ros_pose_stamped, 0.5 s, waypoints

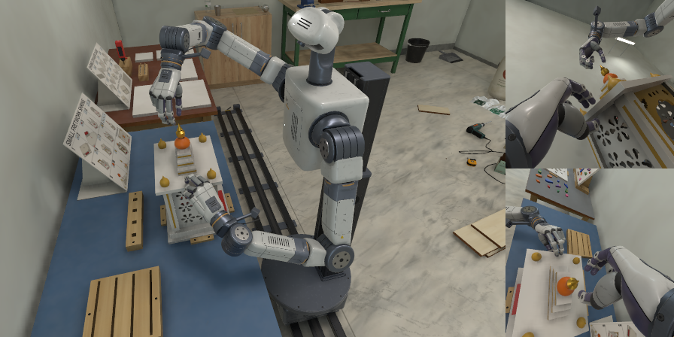R 504 -23 407, 0 0 -100, 50 87 0, 39, tips 15 20 124, 24 74 125, 6 74 125, -10 40 67, -22 39 59. L 485 114 233, 49 -83 -26, -13 23 -96, 28, tips 16 -27 123, 24 -70 125, 6 -70 125, -10 -40 65, -22 -39 59. Base. Camera 477 873 895, -18 -76 -63, -97 24 -1
right_pose: {position: {x: 0.5035, y: -0.0233, z: 0.4073}, orientation: {x: -0.257, y: -0.966, z: 0.000, w: 0.001}}
right_gripper: {position: 0.0390}
right_thumb: {thumb_x: 0.0151, thumb_y: 0.0200, thumb_z: 0.1244}
right_index: {index_x: 0.0236, index_y: 0.0740, index_z: 0.1254}
right_middle: {middle_x: 0.0061, middle_y: 0.0740, middle_z: 0.1252}
right_ring: {ring_x: -0.0101, ring_y: 0.0402, ring_z: 0.0665}
right_little: {little_x: -0.0217, little_y: 0.0394, little_z: 0.0592}
left_pose: {position: {x: 0.4854, y: 0.1140, z: 0.2334}, orientation: {x: -0.205, y: 0.768, z: -0.586, w: 0.161}}
left_gripper: {position: 0.0285}
left_thumb: {thumb_x: 0.0156, thumb_y: -0.0268, thumb_z: 0.1233}
left_index: {index_x: 0.0236, index_y: -0.0700, index_z: 0.1253}
left_middle: {middle_x: 0.0060, middle_y: -0.0705, middle_z: 0.1251}
left_ring: {ring_x: -0.0097, ring_y: -0.0404, ring_z: 0.0651}
left_little: {little_x: -0.0215, little_y: -0.0390, little_z: 0.0589}
base: {forward: 0.0000, left: 0.0000, turn_left: 0.000}

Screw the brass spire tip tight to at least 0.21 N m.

right_pose: {position: {x: 0.5033, y: -0.0231, z: 0.4072}, orientation: {x: -0.257, y: -0.966, z: -0.001, w: 0.001}}
right_thumb: {thumb_x: 0.0150, thumb_y: 0.0201, thumb_z: 0.1243}
right_index: {index_x: 0.0236, index_y: 0.0742, index_z: 0.1254}
right_middle: {middle_x: 0.0061, middle_y: 0.0741, middle_z: 0.1252}
right_ring: {ring_x: -0.0101, ring_y: 0.0402, ring_z: 0.0669}
right_little: {little_x: -0.0214, little_y: 0.0394, little_z: 0.0589}
left_pose: {position: {x: 0.4878, y: 0.1097, z: 0.2312}, orientation: {x: -0.206, y: 0.768, z: -0.585, w: 0.162}}
left_gripper: {position: 0.0154}
left_thumb: {thumb_x: 0.0150, thumb_y: -0.0307, thumb_z: 0.1243}
left_index: {index_x: 0.0236, index_y: -0.0602, index_z: 0.1252}
left_middle: {middle_x: 0.0060, middle_y: -0.0606, middle_z: 0.1251}
left_ring: {ring_x: -0.0098, ring_y: -0.0401, ring_z: 0.0662}
left_little: {little_x: -0.0214, little_y: -0.0393, little_z: 0.0600}
